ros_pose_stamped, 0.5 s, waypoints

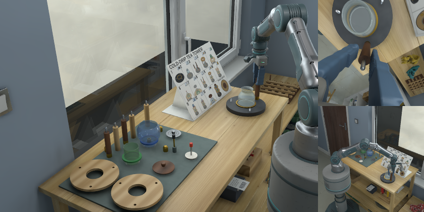R 463 -543 124, 0 0 -100, 66 -75 0, 31. Base. Camera -190 1222 946, 52 -72 -46, -82 -57 -4
pose: {position: {x: 0.4634, y: -0.5425, z: 0.1243}, orientation: {x: 0.936, y: 0.353, z: 0.001, w: 0.001}}
gripper: {position: 0.0307}
base: {forward: 0.0000, left: 0.0000, turn_left: 0.000}

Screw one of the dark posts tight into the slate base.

pose: {position: {x: 0.4670, y: -0.5276, z: 0.1250}, orientation: {x: 0.576, y: 0.817, z: -0.003, w: 0.002}}
